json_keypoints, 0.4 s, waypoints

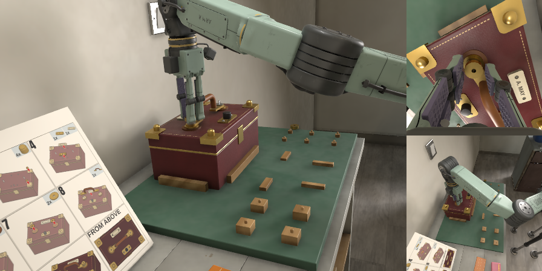R 787 143 984, 0 0 -100, 91 -41 0, 31. Camera 333 851 1223, 48 -81 -34, -87 -48 -8
{"arm": {"points": [786.7, 142.9, 1103.6, 763.3, 153.4, 983.5, 810.1, 132.4, 983.6]}}

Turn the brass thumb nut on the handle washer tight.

{"arm": {"points": [786.6, 143.2, 1103.5, 763.4, 132.7, 983.5, 809.6, 153.6, 983.5]}}
